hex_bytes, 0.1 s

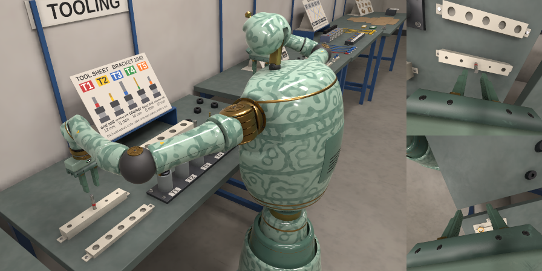R 265 533 1587, -1 100 0, -78 -1 63, 54. L -396 655 873, 0 100 0, -60 0 -80, 30. Base. Camera 1602, -2 48 88, 100 4 0

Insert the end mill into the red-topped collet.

8008008008008008008127FE80D7FF800800800BA2800800800
